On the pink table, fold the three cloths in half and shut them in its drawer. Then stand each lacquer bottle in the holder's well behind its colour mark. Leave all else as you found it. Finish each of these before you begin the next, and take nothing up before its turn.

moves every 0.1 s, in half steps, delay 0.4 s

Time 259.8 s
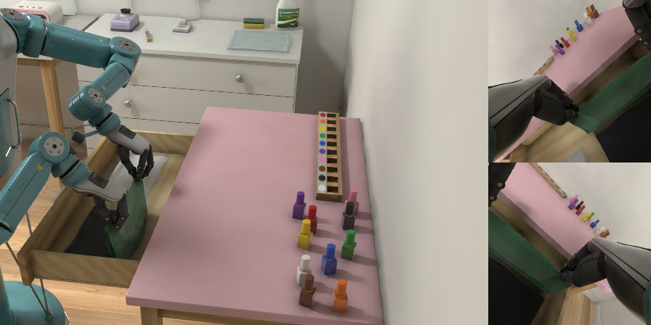C530 R432696511509600499599491487000t516538625i521549625m504546625e372676454 L439694558509600499401509513000t513461624i521454624m504451626e418644636

R472520503 L472520503
R472522503 L472524503
R472526503 L472526503e494514497
R472526503 L471528505e492514497
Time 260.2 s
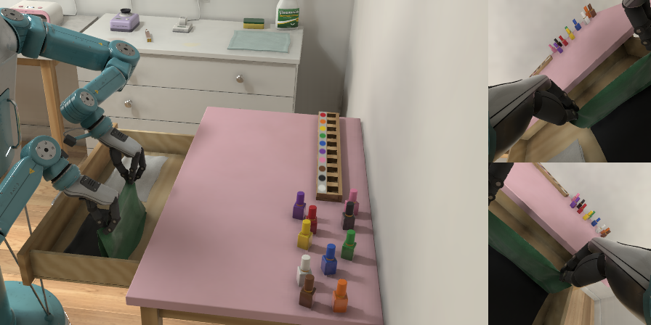C530 R427699511509600499599491487000t516538625i521549625m504546625e368677453 L433697559509600499401509513000t513461624i521454624m504451626e417647636

R472526503500500502500 L471530505e490516497
R472526503 L472530503500500502500
R472528503 L474530504
R472528503500500502500e481502492 L474530504502500502500
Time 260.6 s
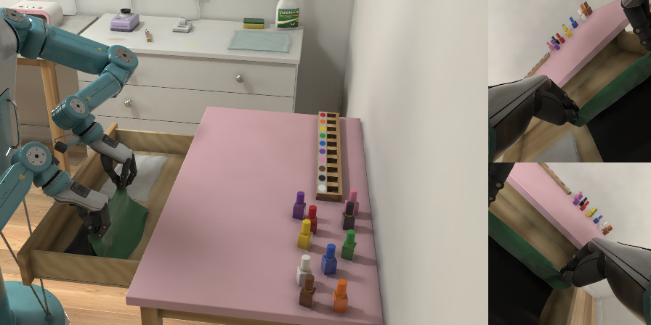C530 R421704512509600499599491487000t516538625i521549625m504546625e363679452 L427702560509600499401509513000t513461624i521454624m504451626e415651635

R474526502e483502492 L474528504
R474526502500500502500e480504494 L474528504500500502500
R474526504 L476526504500500502500
R476522504502498502500 L476524504500500502500
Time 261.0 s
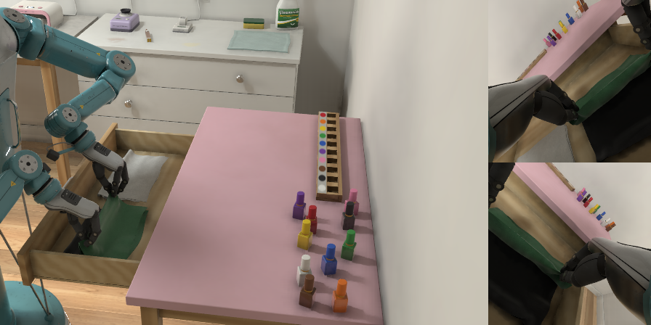C530 R415709513508600499599492487000t516538625i521549625m504546625e358681452 L421708561508600499401508513000t513461624i521454624m504451626e413654635

R478520502502500504500 L478522504500500504500
R480516502500500504500 L480520504
R482514502499500506500 L482516502501500506500
R484512503501500506500 L486514503501500508500
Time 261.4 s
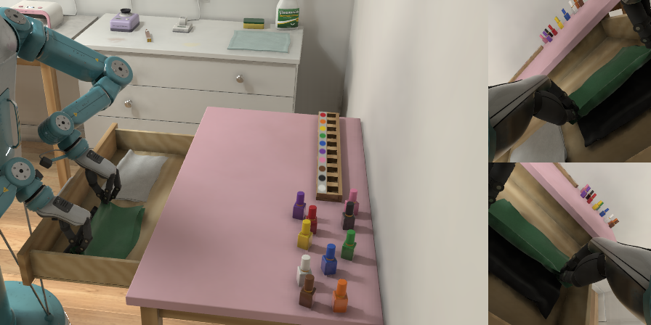C530 R410714514507600499599493487000t516538625i521549625m504546625e354682451 L416713561507600499401507513000t513461624i521454624m504451626e411658635

R492506501502500504500 L492508501
R496502500
hold
hold
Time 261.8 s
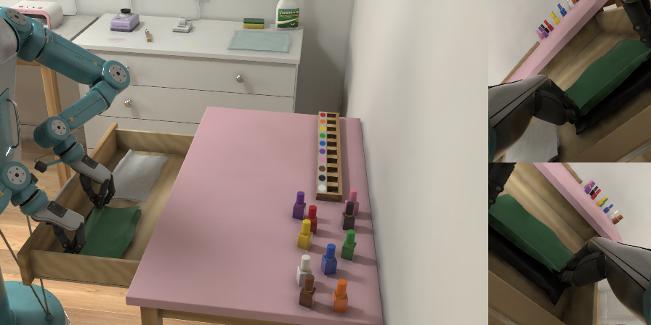C530 R405718514503600499599497487000t516538625i521550625m504546625e351682451 L411718562503600499401503513000t513461624i521454624m504451626e408661635

R502500500500500502500 L502500500502500502500t508460478
R502500500499500506500t503530485i498483491m501496496 L502500500502500504500t506471486i498514492m501507495
R502500500501500508500t500506496i499503499m500512501 L502500500501500506500t503494497i499494500m500491499
R500500500501500508500t499489499i500516501m500518501 L500500500501500508500t502512500i500482502m500482500
R500498498501500508500t499485500i500517499m500516500 L500498500501500510500t503516501i500480501m500482500
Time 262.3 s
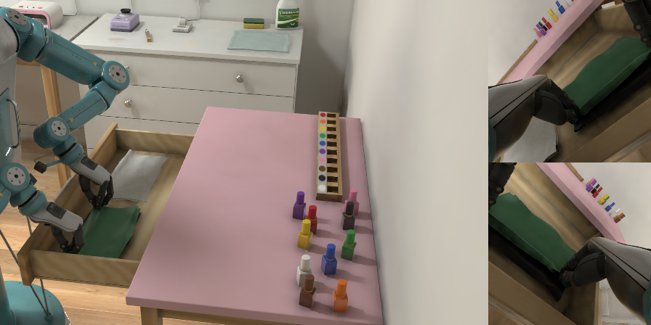C530 R404719514502600500599498487000t516538625i521550625m504546625e350682450 L410719562502600499401502513000t513461624i521454624m504451626e408662635

R498496500501500508500t499483501i500516499m500516500 L498498500501500510500t502518501i500482500m500487500e508490501
R494498501501500510500t500493500i500507499m500508500 L494498501501500508500t501507500i500493499m500495499
R490498501501500510500t500498500i500501500 L490496501501500508500t500501500
R488496501501500510500m500500501 L488494501501500510500m500501500
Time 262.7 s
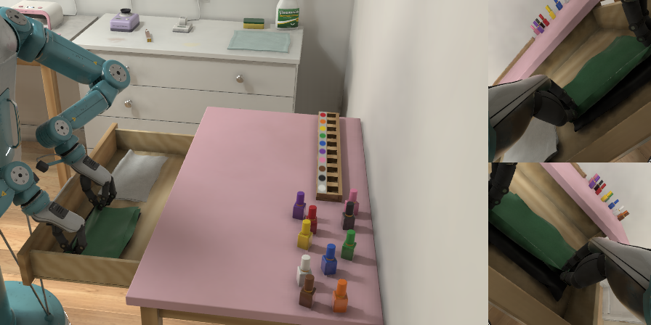C530 R404719514497600500599503487001t516539623i521555625m504555625e351682451 L410719562497600500401497513002t513461623i521446625m504443625e409661635

R488492503501500508500m500499500 L488494501501500510500i500501500
R488490503t500501500 L490490501
R492486501 L492486501
R498478500500500498500 L498478500500500496500
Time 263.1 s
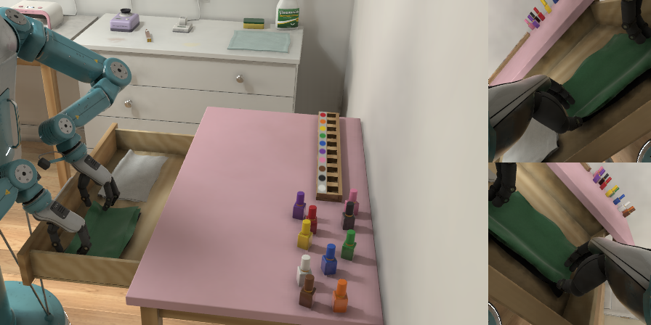C530 R403718514490600501599510487030t515525624i521569625m504569625e352682452 L409718562491600501401491513030t515476624i521431625m504431625e409660635

R508468499499500494500e516494499 L506470499499500492500
R518460498497500488500e522494498 L518460498497500488500
R526456496498500482500 L528454497498500482500
R528448497498500478500 L528448497498500478500e517482489
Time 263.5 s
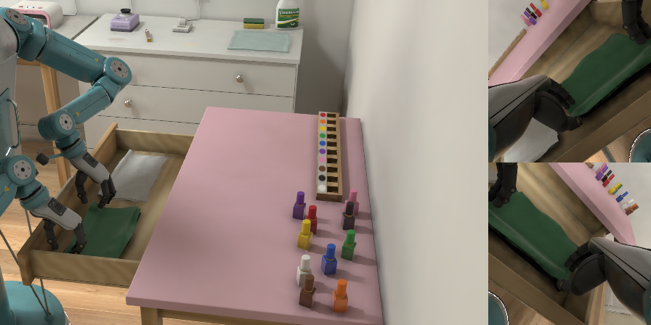C530 R400716515487599502598513487028t515525624i521568625m504568625e353683452 L407716563486599502402486513029t515475625i521431625m504432625e410659635

R526446496496500476500 L524446496498500476500e517482487
R514466499497500484500 L514464499497500484500e511488493
R506488501 L506488501
hold
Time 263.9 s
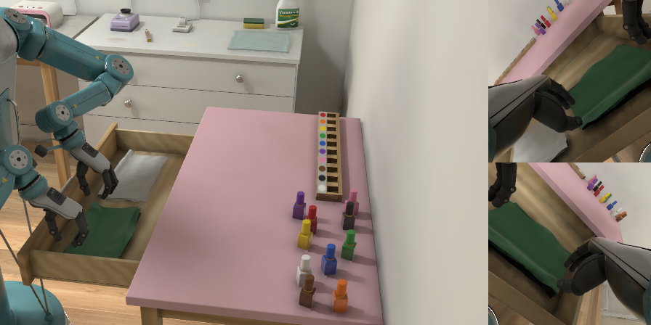C530 R404708514495600501599505487028t515525624i521568625m504568625e356682452 L410708562495600500401495513029t515475625i521431625m504432625e412657635

R500500500
R500500498 L502500500t500497500i500502500m500502500
R504498496 L510498503501500494500t500495500i500504500m500505500
R509496495500500498500 L520496506499500488500t500495500
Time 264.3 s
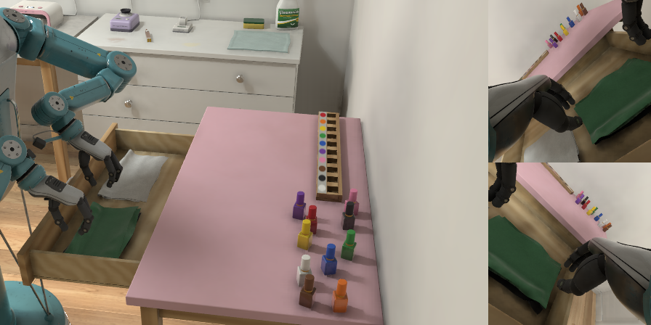C530 R408701514507600499599493487028t515525624i521568625m504568625e359681452 L414701562507600499401507513029t515475625i521431625m504432625e414654633

R513494493498500496500 L527494508497500484500t500495500i500504500m500505500
R515492491 L529494511498500482500t500495500i500504500m500505500
R515490489500500496500 L529494513498500480500t500495500i500504500m500505500
R517490489500500496500 L529496517498500480500t500495500i500504500m500505500
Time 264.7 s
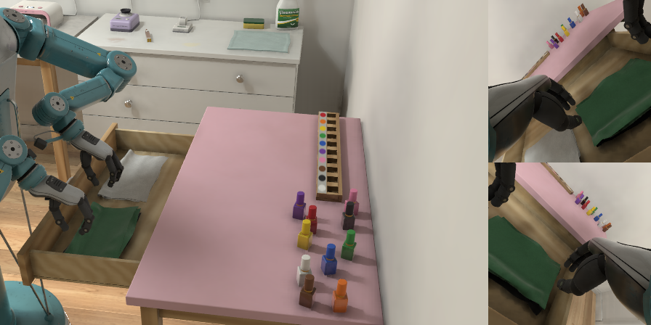C530 R409700513507600499599493487028t515525624i521568625m504568625e359681452 L416700562510600499401510513023t515472625i521434625m504435625e414654634

R517490487500500496500 L526496520496500478500t500495500i500504500m500505500
R519488488498500496500 L524496524496500476500t500495500i500504500m500505500e492490523
R519488488498500496500 L524498528496500476500t500495500i500504500m500505500
R519488486498500496500 L523498530496500474500t500495500i500505500m500505500
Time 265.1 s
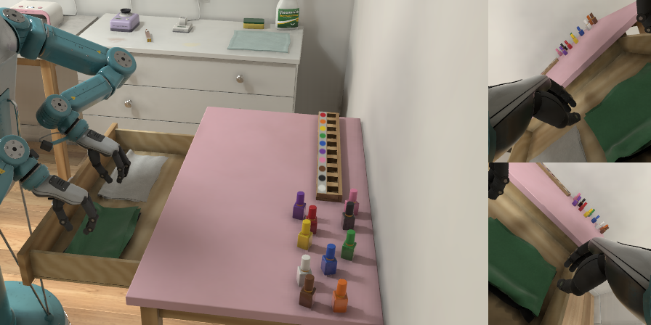C530 R412699511510600499599490487028t515525624i521568625m504568625e360680451 L423699564523597497404523513011t515466625i521439625m504441625e413653637

R519486486500500496500 L519500534496500474500i500505500
R521484486500500496500 L515502535497500472500i500505500
R521484486500500496500 L510502541497498472500t500495498i500503499m500502499
R522484484498500496500 L504502547497498470500t501482493i499510495m501506497e458510540
